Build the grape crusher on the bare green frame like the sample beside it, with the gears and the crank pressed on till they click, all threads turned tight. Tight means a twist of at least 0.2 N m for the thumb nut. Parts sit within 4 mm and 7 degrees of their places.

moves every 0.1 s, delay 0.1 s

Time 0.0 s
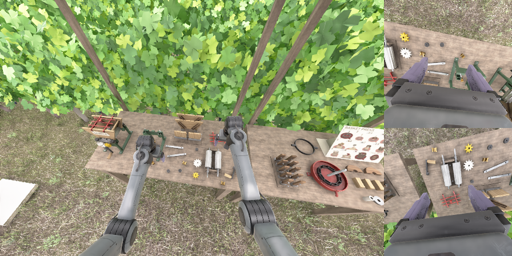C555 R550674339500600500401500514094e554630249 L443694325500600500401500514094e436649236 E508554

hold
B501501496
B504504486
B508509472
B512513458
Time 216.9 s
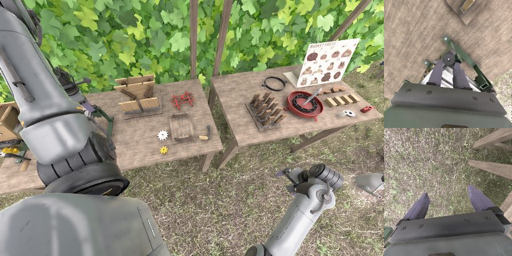C561 R615676268500600500446500584094e550632206 L352651367500600500568500426027e402529332 E557560

L510501508
L505501506500501499492
hold
hold
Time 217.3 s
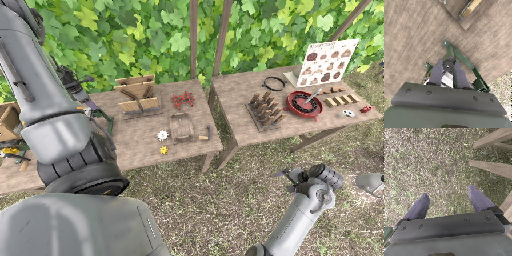C560 R615676268500600500446500584094e550632206 L356651371500600500568500426027e402529332 E557560

L500500500
L500500500500503500500
L500500500500518500492
L500500500500534500500
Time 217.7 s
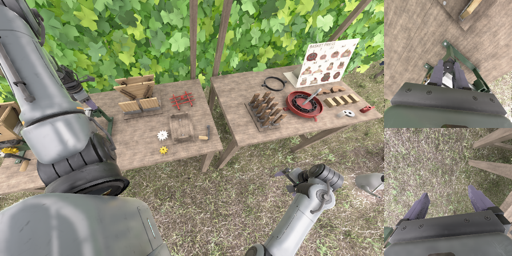C560 R615676268500600500446500584094e550632206 L356651371500600500566500425025e402529333 E557560

L500500500500540500500
L499500500500538500500
L499500500500524500500
L499500500500510500500
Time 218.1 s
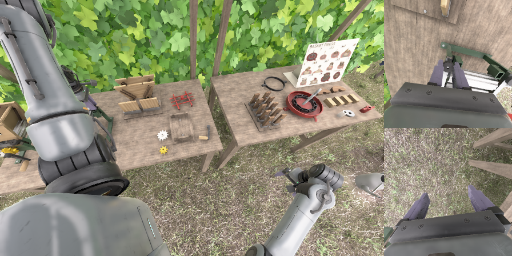C560 R615676268500600500446500584094e550632206 L356651371500600500521500402025e406531336 E557560

hold
hold
L500500500500502500510
L500500500500502500507
hold
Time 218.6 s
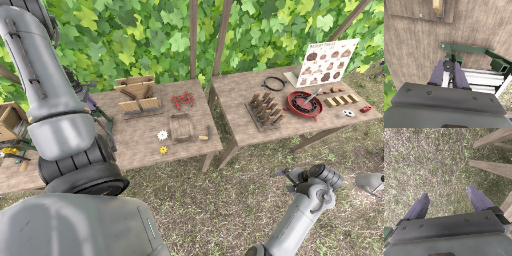C560 R615676268500600500446500584094e550632206 L355651371500600500513500401025e406532336 E557560

hold
hold
hold
hold
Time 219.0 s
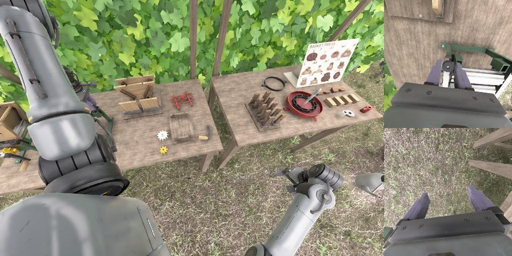C560 R615676268500600500446500584094e550632206 L356651371500600500512500401032e407532336 E557560

hold
L506493505
L513486512500499500500
L525487522
L536491532500498500500
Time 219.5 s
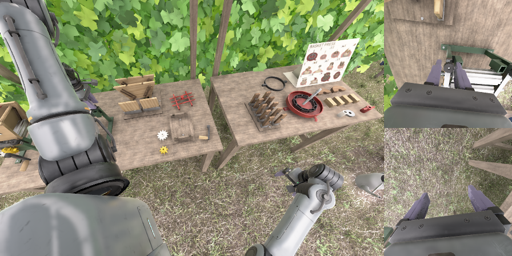C561 R615676268500600500446500584094e550632206 L358648373500600500512500401032e409530336 E557560

L542494535500498500500
L542494536500498500500
L541495535500498500500
L541495536500498500500
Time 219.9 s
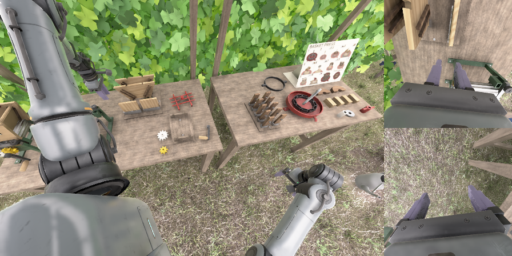C560 R615676268500600500446500584094e550632206 L373645385500600500515500401032e416527338 E557560

L542494536500498500500
L541494536
L540495535501498500500
L538497533
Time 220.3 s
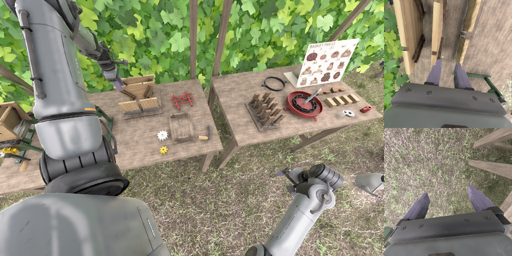C560 R615676268500600500446500584094e550632206 L391642401500600500518500402032e422529341 E557560

L528502524500499500500
L517508514
L507507506
hold
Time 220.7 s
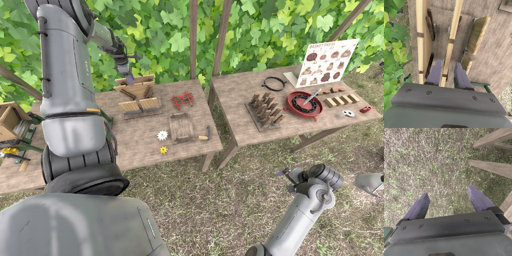C560 R615676268500600500446500584094e550632206 L406643414500600500520500402032e426534344 E557560

hold
hold
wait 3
L500510499
L499520499500499500490
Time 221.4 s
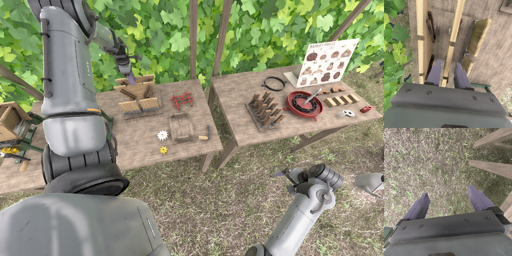C560 R615676268500600500446500584094e550632206 L407644414500600500519500402032e426535344 E557560

L499523499
L500519500
L500511501501500500500
hold
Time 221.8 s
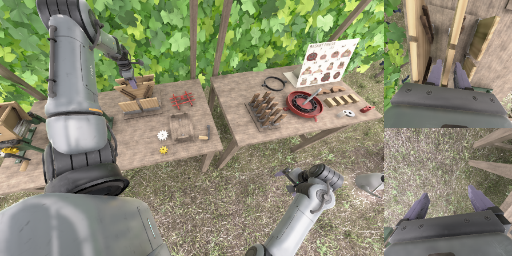C561 R615676268500600500446500584094e550632206 L406652414500600500520500402024e425540347 E557560

hold
L500500499500500500478
hold
L500500500
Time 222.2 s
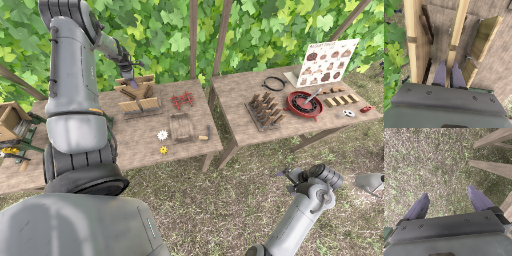C560 R615676268500600500446500584094e550632206 L406653414500600500520500402012e425540347 E557560

hold
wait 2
L500490500
L500480500
L500474501
